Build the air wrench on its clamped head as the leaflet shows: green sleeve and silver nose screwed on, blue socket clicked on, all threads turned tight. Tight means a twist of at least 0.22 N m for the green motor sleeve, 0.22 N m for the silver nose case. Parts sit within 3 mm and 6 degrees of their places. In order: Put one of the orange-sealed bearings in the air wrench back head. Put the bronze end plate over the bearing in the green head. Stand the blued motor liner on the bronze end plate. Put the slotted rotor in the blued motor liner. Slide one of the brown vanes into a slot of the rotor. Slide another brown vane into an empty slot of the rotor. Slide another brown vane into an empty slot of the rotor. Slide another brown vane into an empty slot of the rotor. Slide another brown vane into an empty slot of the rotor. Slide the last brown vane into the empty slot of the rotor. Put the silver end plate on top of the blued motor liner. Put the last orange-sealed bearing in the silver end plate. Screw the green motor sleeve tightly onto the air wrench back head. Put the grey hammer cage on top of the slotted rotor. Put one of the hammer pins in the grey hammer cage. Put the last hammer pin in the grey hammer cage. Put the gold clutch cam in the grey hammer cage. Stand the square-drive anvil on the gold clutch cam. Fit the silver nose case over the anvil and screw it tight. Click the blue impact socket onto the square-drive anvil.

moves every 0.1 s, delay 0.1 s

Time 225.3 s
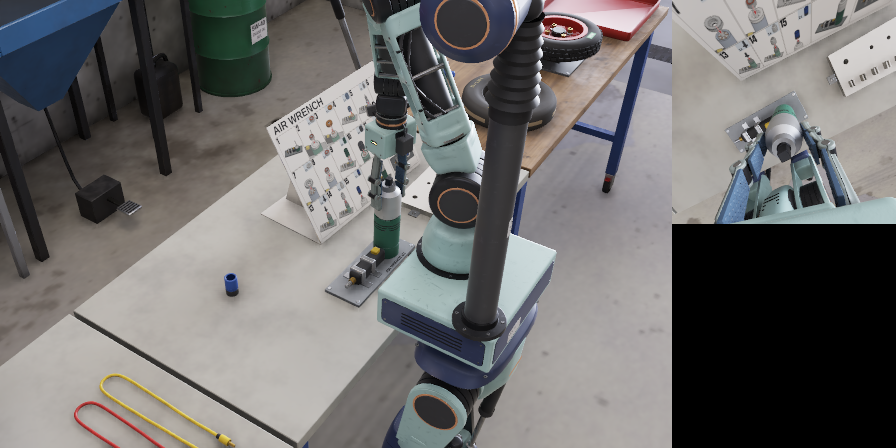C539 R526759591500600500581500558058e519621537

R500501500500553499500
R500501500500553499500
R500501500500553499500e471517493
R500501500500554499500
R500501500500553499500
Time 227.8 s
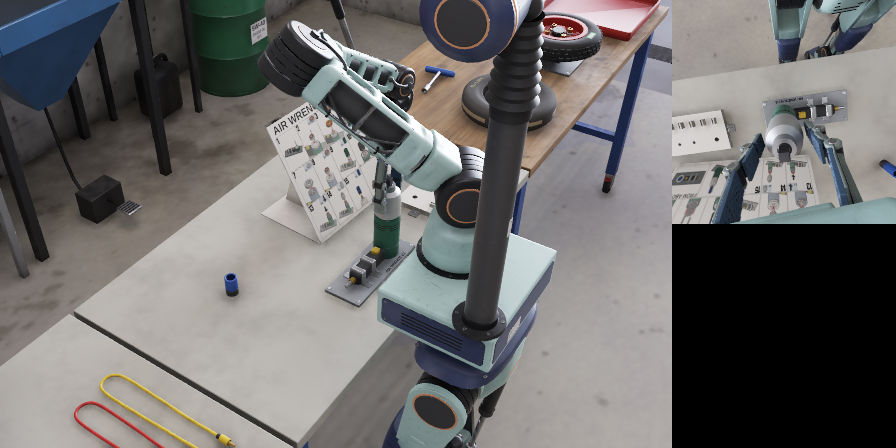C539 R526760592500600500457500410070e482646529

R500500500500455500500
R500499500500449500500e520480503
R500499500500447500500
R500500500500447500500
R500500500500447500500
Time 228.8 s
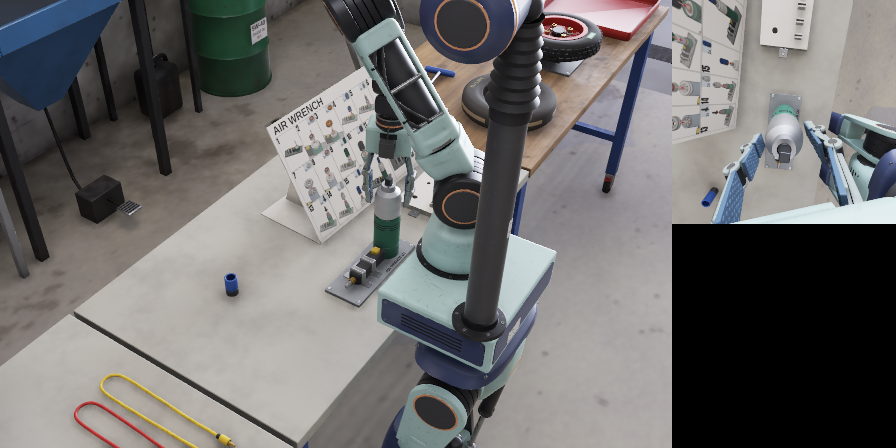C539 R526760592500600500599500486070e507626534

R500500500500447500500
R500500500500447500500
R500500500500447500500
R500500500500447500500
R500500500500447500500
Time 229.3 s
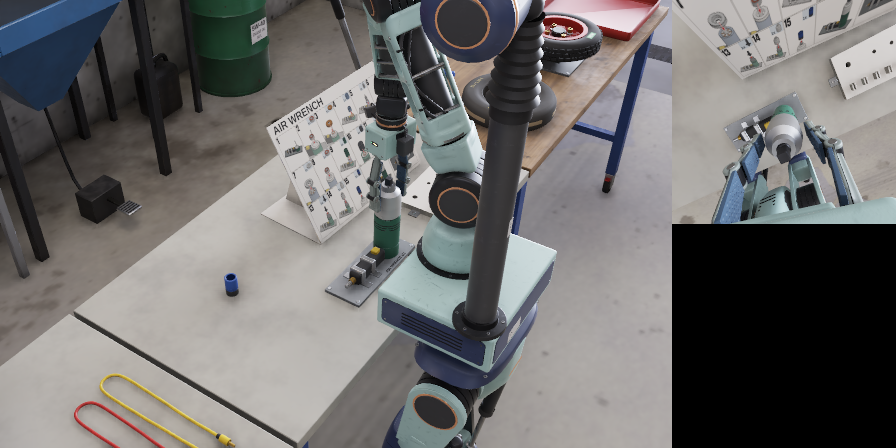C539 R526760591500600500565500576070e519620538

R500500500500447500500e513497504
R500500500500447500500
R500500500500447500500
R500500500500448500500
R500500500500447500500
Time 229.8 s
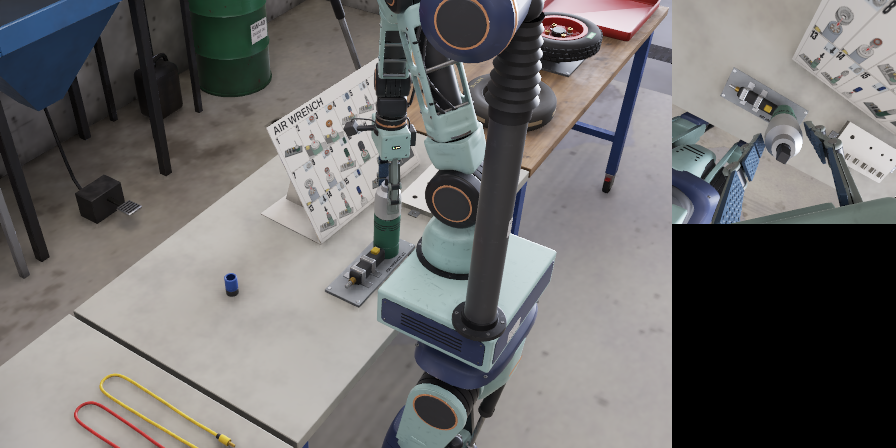C539 R526760592500600500472500596070e528618540

R500500500500447500500
R500499500500452500500
R500500500500461500500
R500500500500474500500
R500500500500488500500e499500499
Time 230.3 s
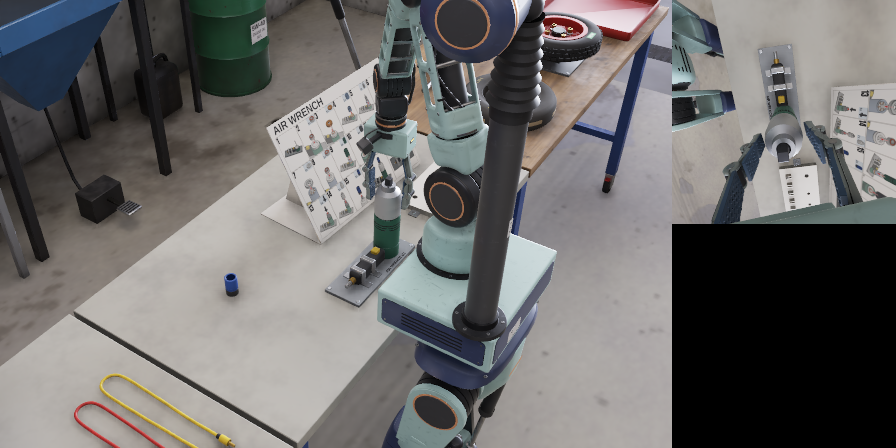C539 R526760592500600500409500542070e533617542

hold
hold
hold
R500500500500500500460
R500500500500500500460
R500500500500500500460
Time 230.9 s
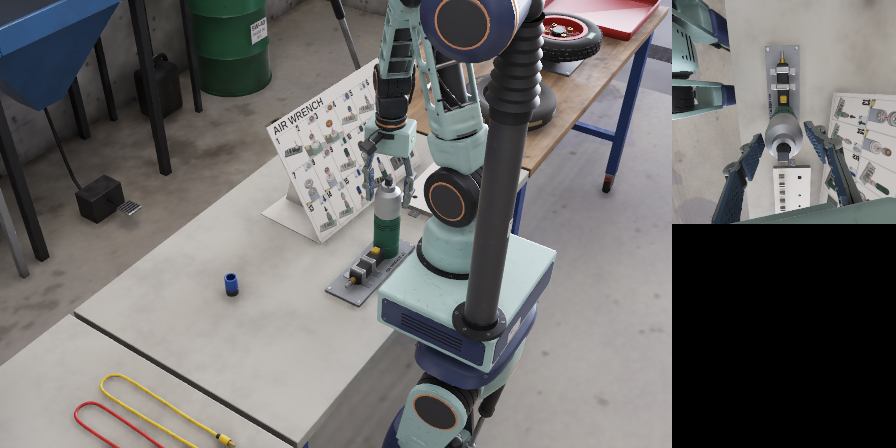C539 R526760592500600500407500536069e533617542

R500500500500500500460
R500500500500500500490
R500500500500500500490
R500500500500507500490
R500500500500520500500
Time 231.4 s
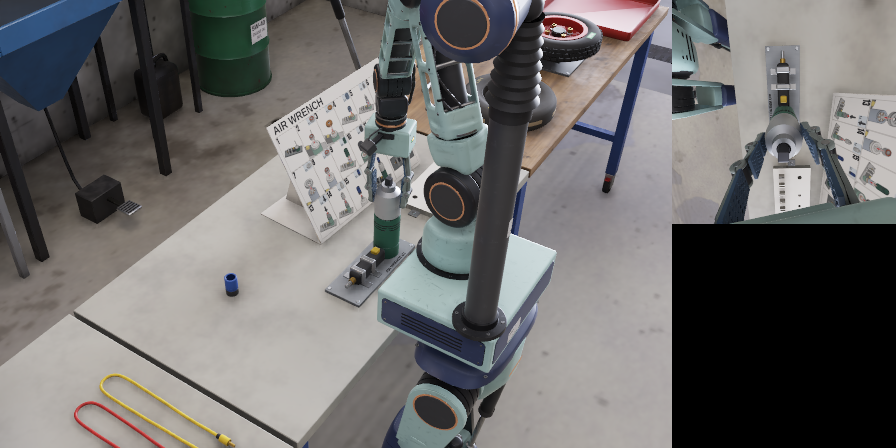C539 R526760591500600500407500536058e533617542

R500500500500534500500
R500500500500545500500
R500500500500551500500
R500500500500553500500e487503496
R500500500500553500500
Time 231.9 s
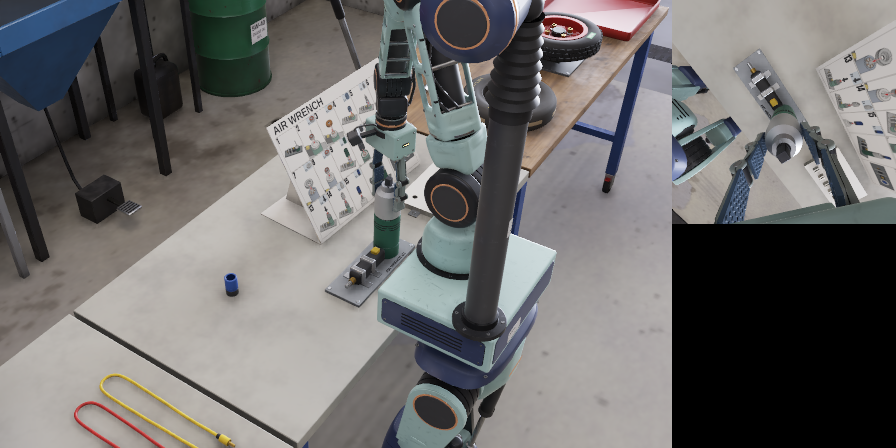C539 R526760591500600500448500586058e530618541

R500500500500553500500
R500500500500553500500
R500500500500553499500e482505495
R500500500500553499500
R500500500500553500500
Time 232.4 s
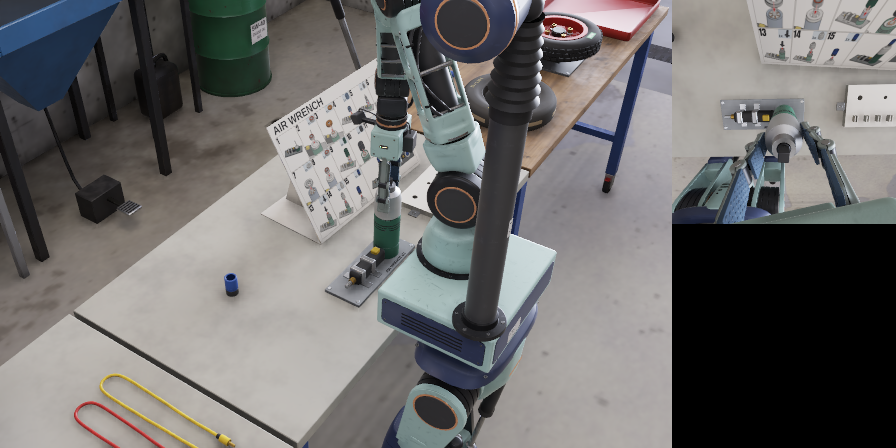C539 R526760591500600500544500590058e523620539

R500501500500553500500e478508493
R500501500500553499500
R500501500500553499500
R500501500500553499500
R500501500500553499500e472514493
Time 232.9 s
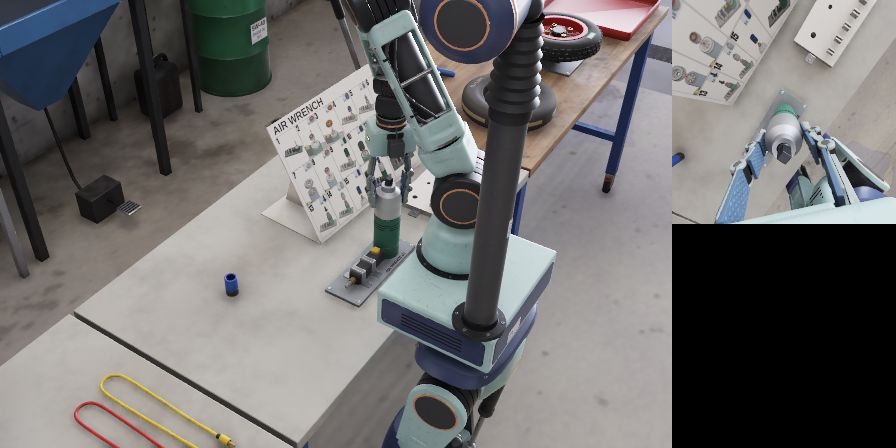C539 R526760591500600500599500511058e512624535

R500501500500553499500
R500501500500553499500e469519492
R500501500500552499500
R500501500500552499500
R500501500500553499500e472523494
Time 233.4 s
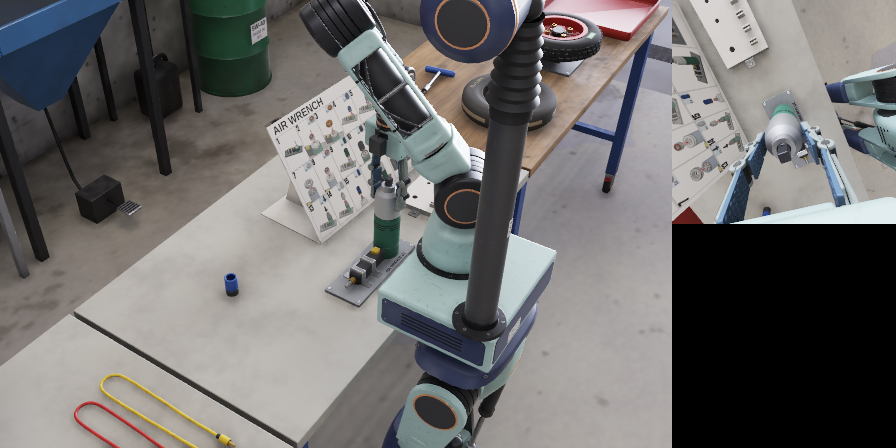C539 R526760591499600500570501429058e498632531

R500501500499553499500
R500501500499553499500
R500501500499548500500e479523497
R500501500500540500500
R500501500500527500500
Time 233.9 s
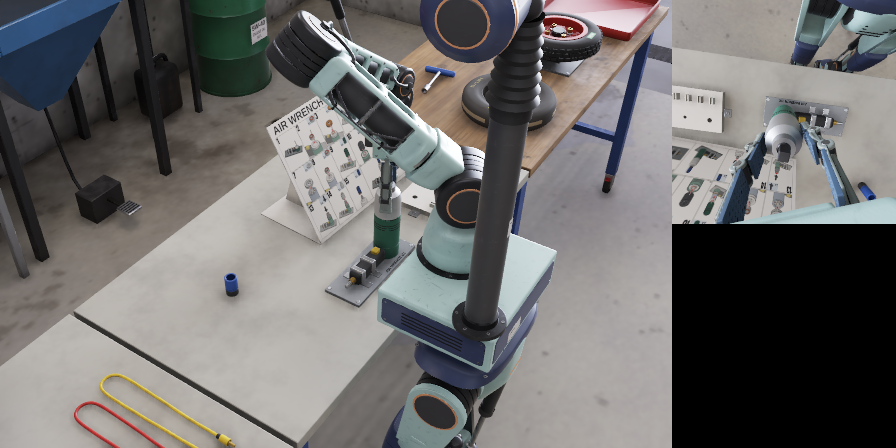C539 R526760591500600500472500404058e485644529

R500501500499512500500
hold
hold
R500501500500499500512
hold
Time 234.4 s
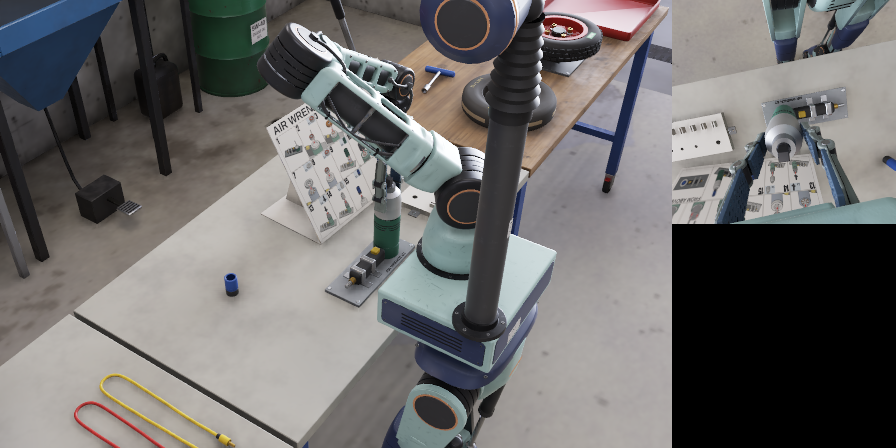C539 R526760591500600500449500414058e482647528

hold
hold
R501500500499498500500
R500500500500487500500
R500500500500473500500
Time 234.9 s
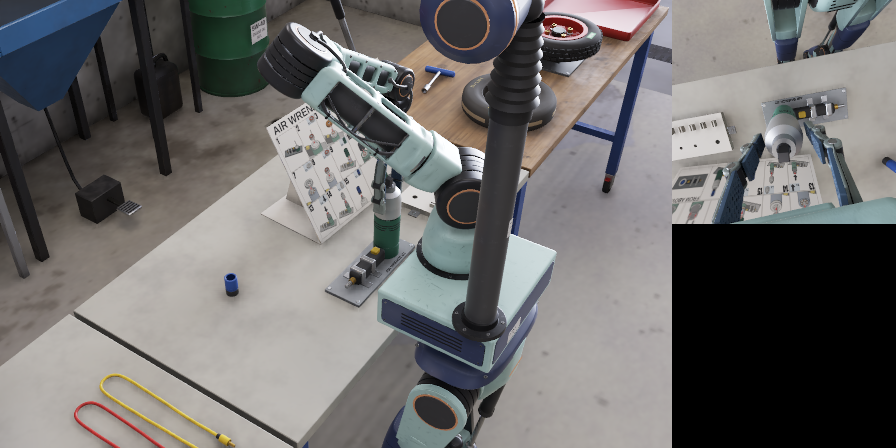C539 R526760591500600500451500413070e482647528

R500499499500460500500e514484503
R500499500500452500500
R500500500500447500500
R500500500500447500500e524480506
R500500500500447500500
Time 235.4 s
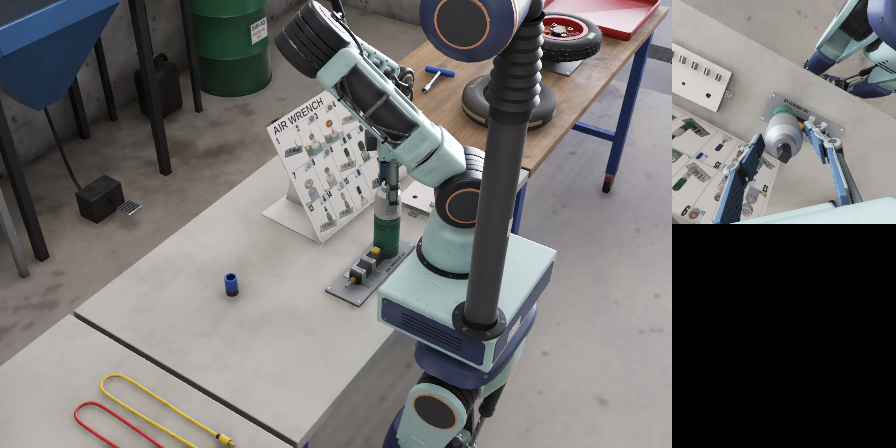C539 R526760591500600500523500403070e491637530

R500500500500447500500
R500500500499446500500e526483507
R501499500499447500500
R500499500500448500500e525486507
R500500500500447501500
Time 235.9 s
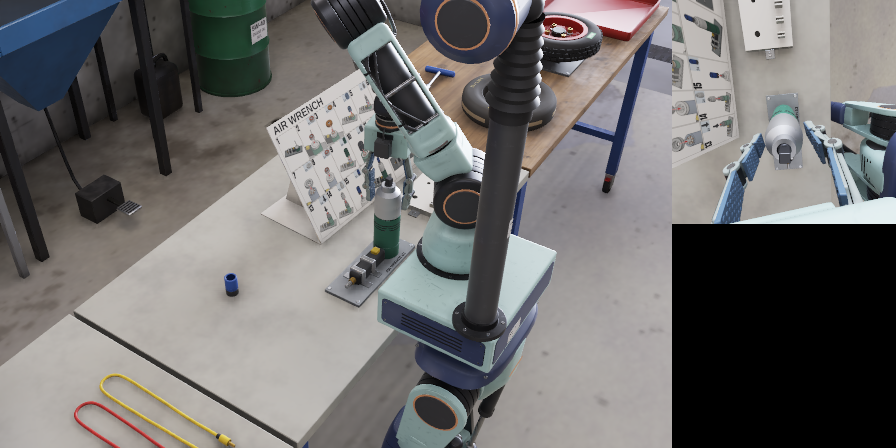C539 R526760591500600500594499467070e505627534

R500500500500447500500
R500500500500447500500e522491505
R500500500500447500500
R500500500500447500500
R500499500500447500500
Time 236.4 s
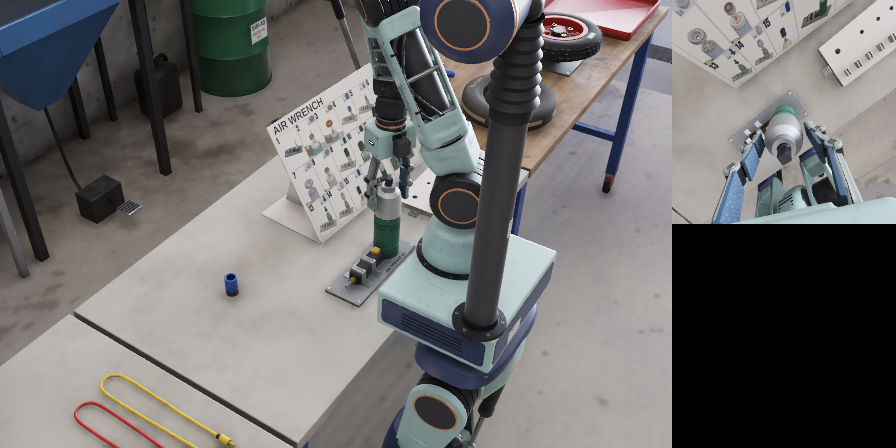C539 R526760591500600500579500561070e518621537

R500500500500447500500e515495505
R500500500500447500500
R500500500500447500500
R500500500500447500500
R500500500499447500500
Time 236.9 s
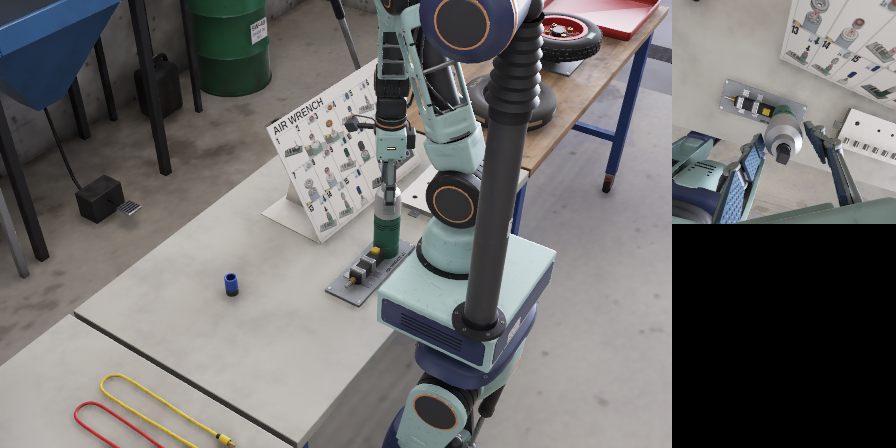C539 R526760592500600500491500600070e527619540

R500500500500447500500
R500500500500449500500e508498502
R500499500500456500500
R500500500500466500500
R500500500500481500500
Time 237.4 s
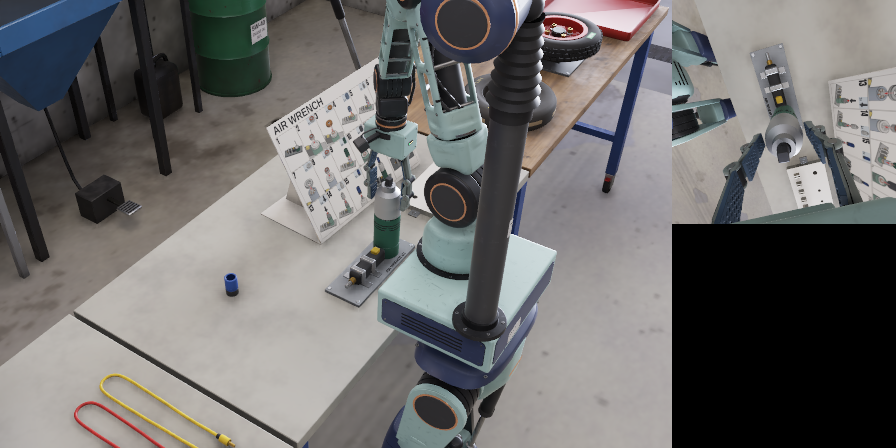C539 R526760591501600500414500551070e532618542

hold
hold
hold
R500500500500500500460
R500500500500500500460
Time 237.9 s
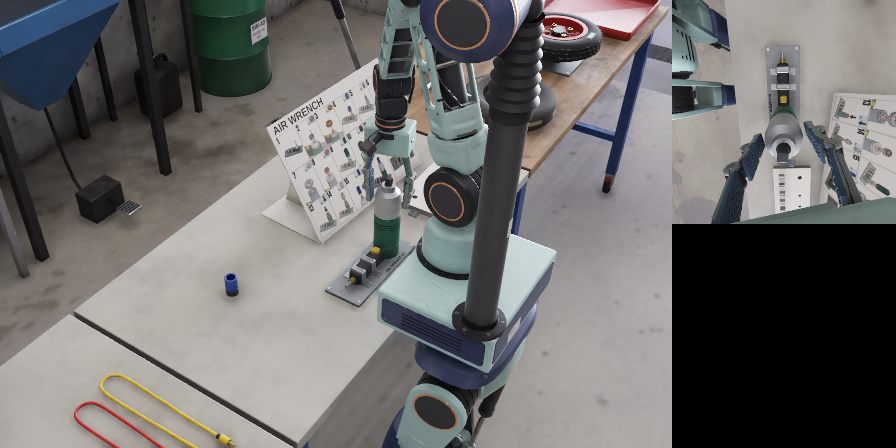C539 R526760591501600500407500536070e533617542

R500500500500500500460
R500500500500500501460
R500500500500500501490
R500500500500500500490
R500500500500502500490
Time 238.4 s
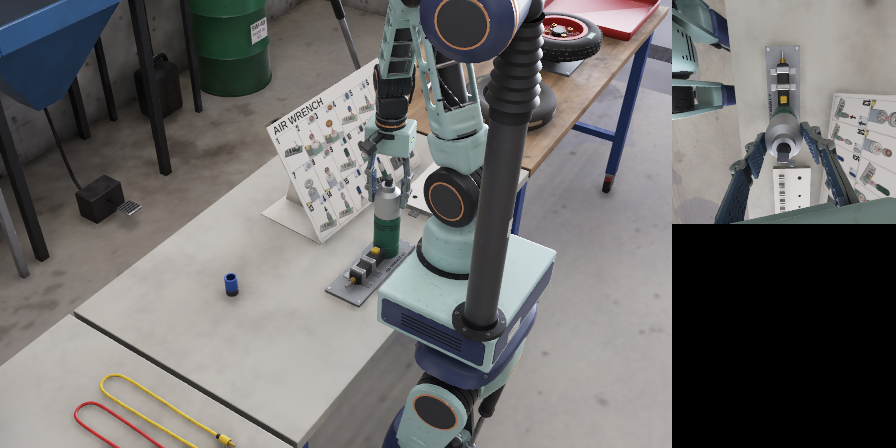C539 R526760591500600500407500536058e534617542

R500500500500514500500
R500500500500527500500
R500500500500540500500
R500501500500548500500e488502497
R500501500500552500500
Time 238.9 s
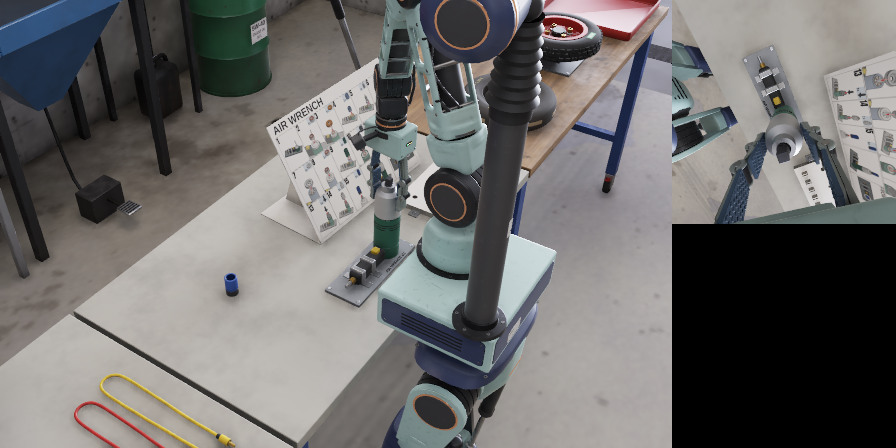C539 R526760591500600500433500574058e532618542

R500501500500553500500
R500501500500553500500
R500501500500553499500e484504495
R500501500500553499500
R500501500500554500500
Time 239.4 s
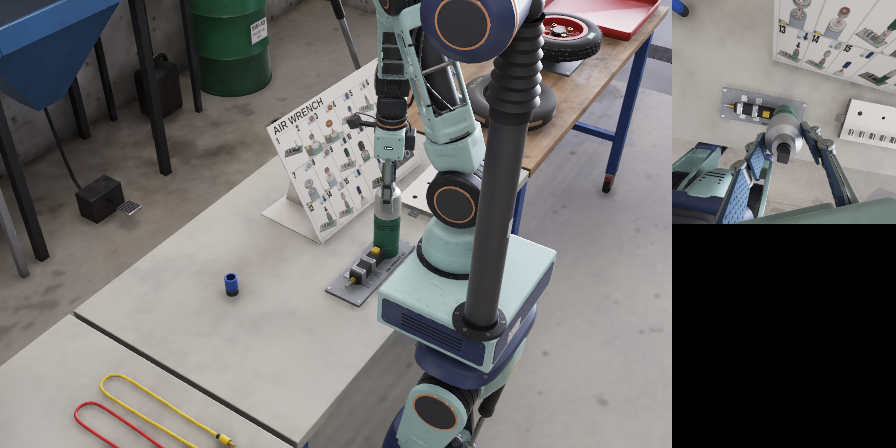C539 R526760591500600500525500597058e525619540

R500501500500553500500e480506495
R500501500500553500500
R500501500500553499500
R500501500500553499500e475511493
R500501500500553499500
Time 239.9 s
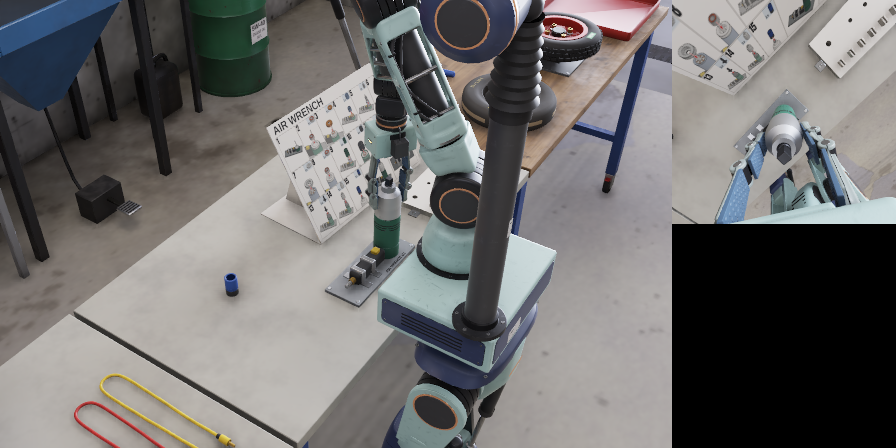C539 R526760591500600500595500531058e515622537

R500501500500553499500e472514493
R500501500500554499500
R500501500500553499500e471518493
R500501500500553499500
R500501500500552499500e471521493
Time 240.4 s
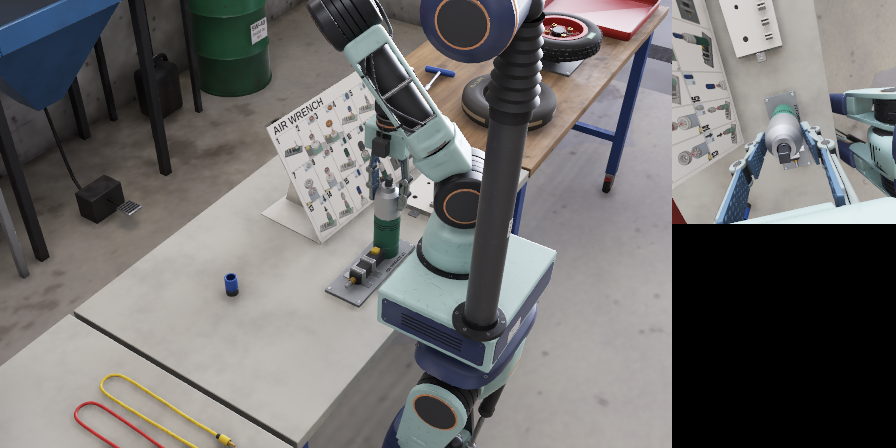C539 R526760591500600500577500437058e502629533

R500501500500553499500
R500501500500554499500
R500501500500553499500e474525495
R500501500499551500500
R500501500499544500500
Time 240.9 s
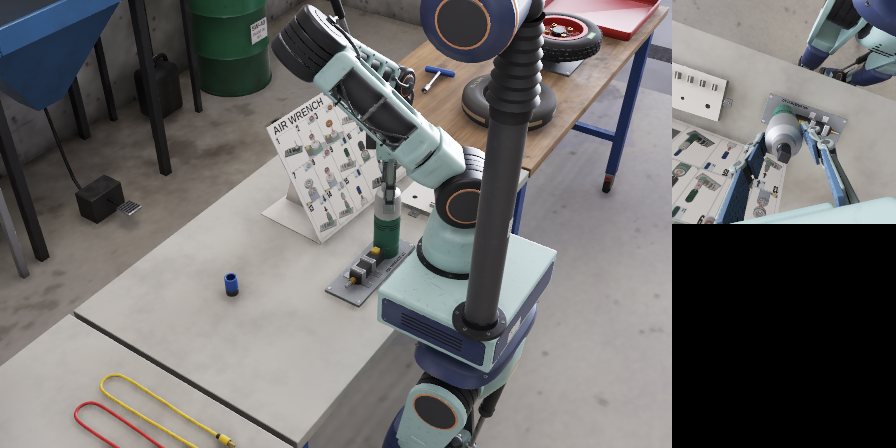C539 R526760591500600501489500401058e488640529

R500501500499534499500e486517498
R500501500499519499500
hold
R500501500500501501500
hold
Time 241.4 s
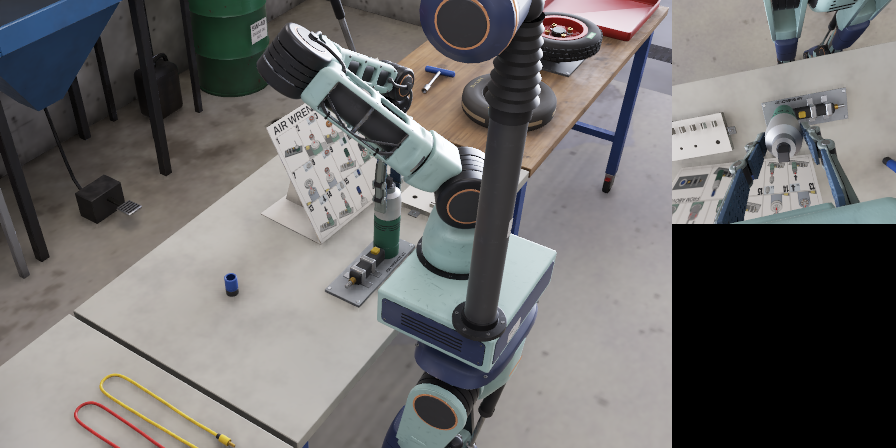C539 R526760591501600500450501413058e482647528

hold
R500501500499500500512
hold
R500501500500499500500
hold
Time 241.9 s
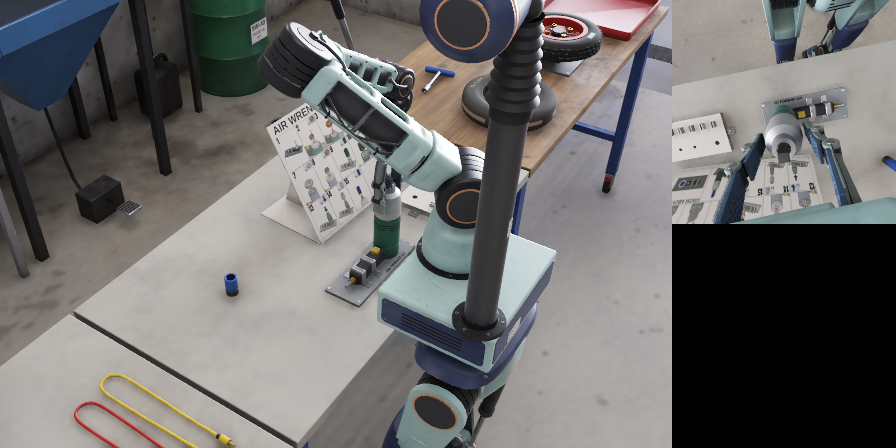C539 R526761591500600500449500414070e482647529

R500500500500498500500
R500500500500487500500
R500500500500472500500
R501499500500458500500e514484503
R500500500500449500500
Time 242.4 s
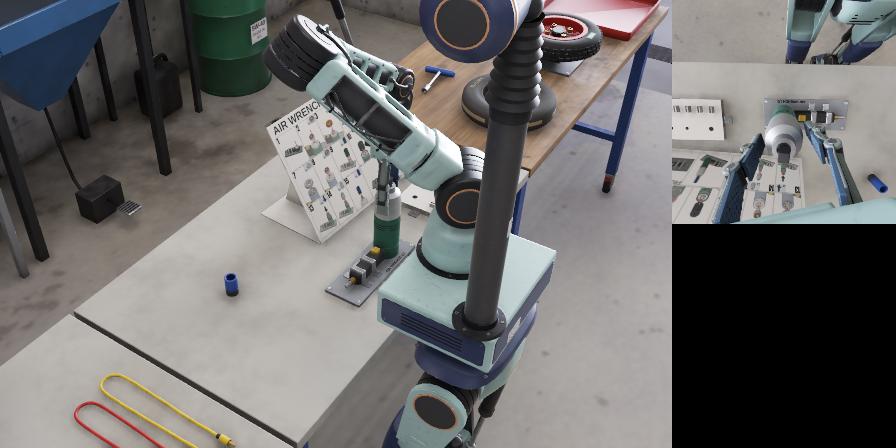C539 R526761591500600500476500403070e484644529

R500500500500446500500
R500500500500445500500
R500499500500445500500e524480505
R500500500500444500500
R500500500500445500500
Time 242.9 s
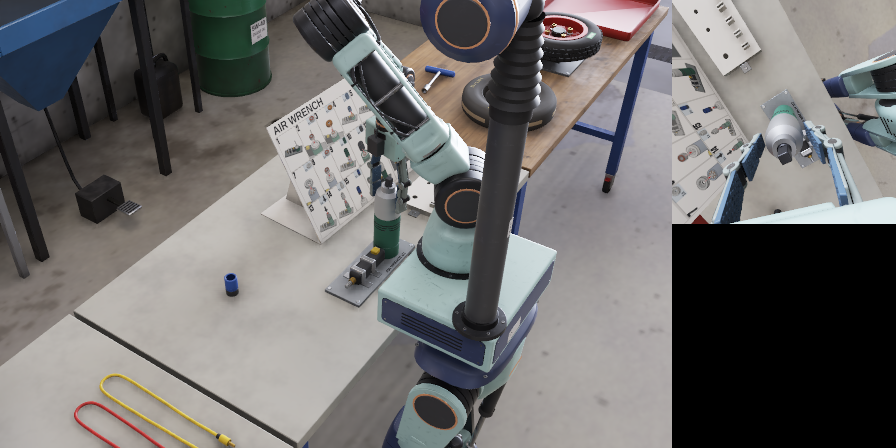C539 R526760591500600500571500429070e496633532

R500500500500446500500
R500499500500445500500e525486506
R500499500500445500500
R500500500500445500500
R500500500500445500500
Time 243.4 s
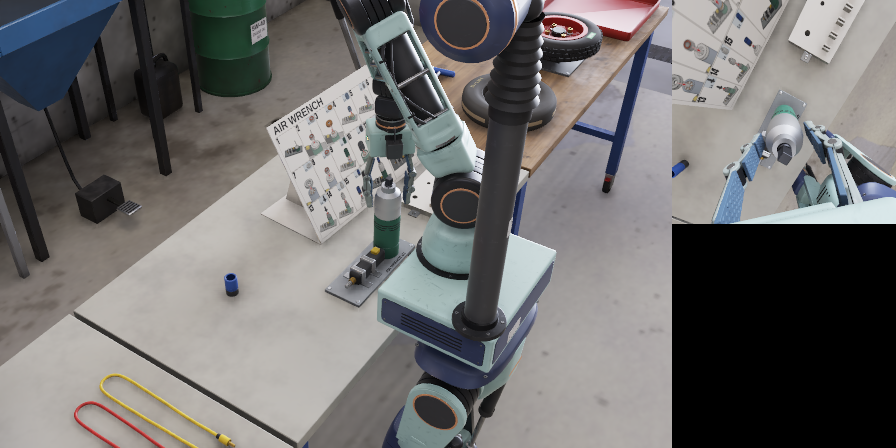C539 R526760591500600500597500524070e511624536

R500500500500445500500
R500500500500445500500e517495505
R500500500500445500500
R500500500500446500500
R501500500500446500500
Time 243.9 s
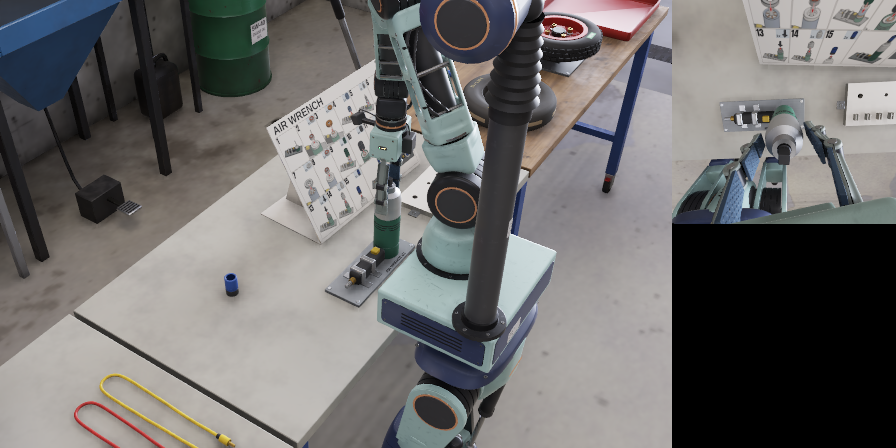C539 R526761591500600500528500596070e523620539

R500500500500446500500
R500500500500446500500
R500500500500446500500e509498503
R500500500500454500500
R499500500500465500500
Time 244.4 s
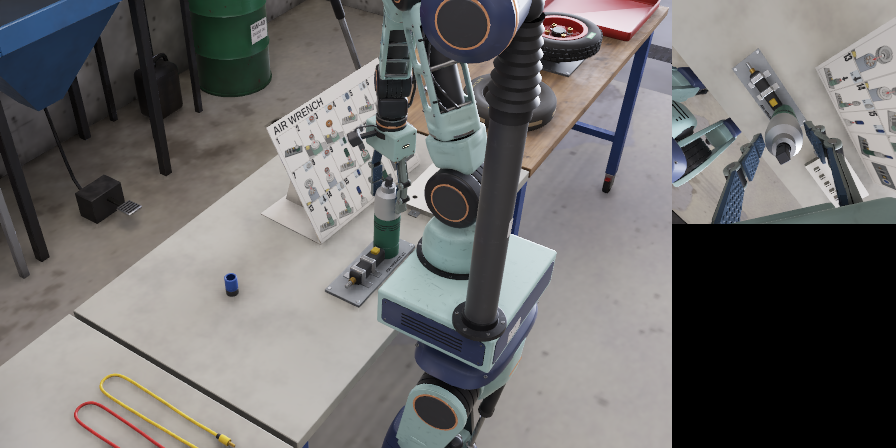C539 R526761591500600500434500575070e530618542

R500499500500481500500
hold
R500500500500499500500
hold
hold
R500500500500501500460
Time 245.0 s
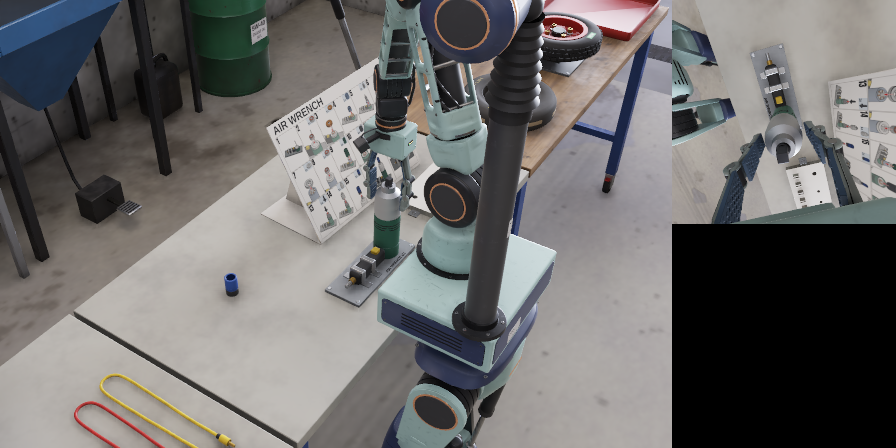C539 R526760592500600500417500556070e532618542

R500500500500501500460
R500500500500500500460
R500500500500500500460
R500500500500500500490
R500500500500500500490
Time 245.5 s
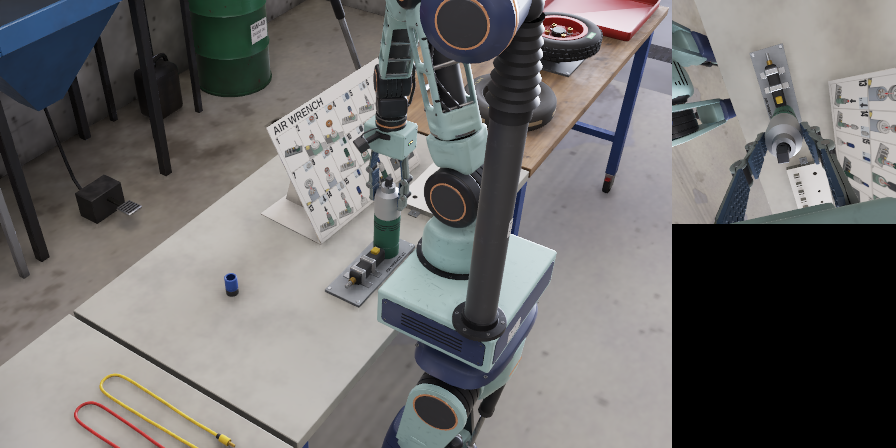C539 R526760592500600500418500557057e532618542

R500500500500502500490
R500500500500514500500
R500500500500528500500
R500501500500541500500
R500501500500550500500e487502496
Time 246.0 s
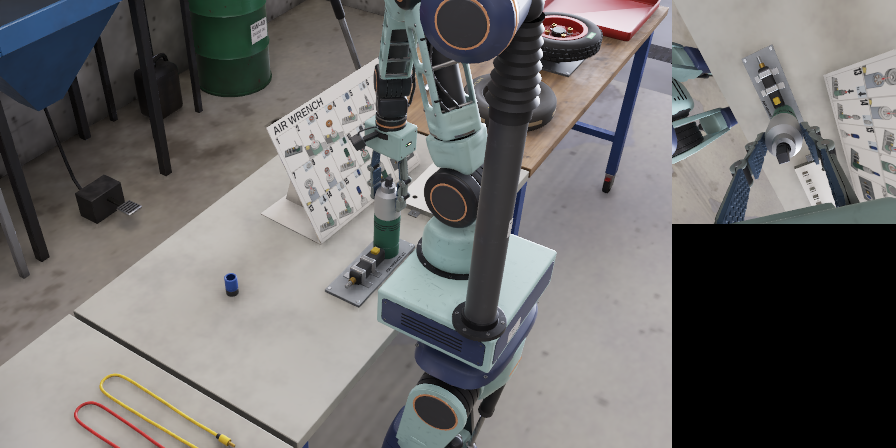C539 R526760592500600500431500573057e531618542

R500501500500554500500
R500501500500556500500
R500501500500555500500
R499501500500555499500e481505494
R499501500500555499500
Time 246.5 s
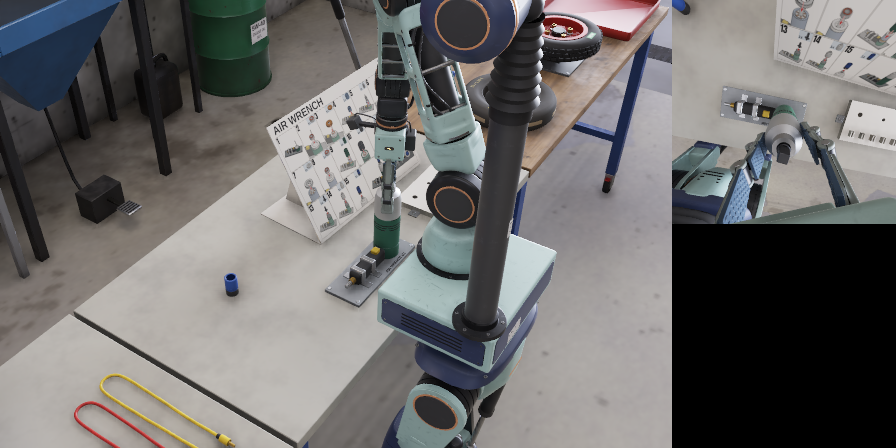C539 R526760591500600500523500597057e525619540

R500501500500555500500
R500501500500556500500e477508494
R500501500500555499500
R500501500500555499500
R500501501500555499500e472514493
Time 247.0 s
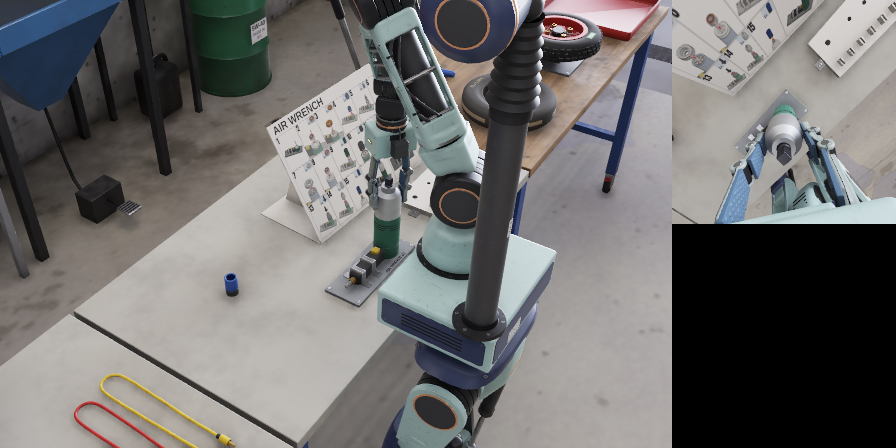C539 R526760591500600500596500530057e513623536

R500501500500556499500
R500501500500555499500e469518492
R500501500500555499500
R500501500500555499500
R500501500500555499500e471524493
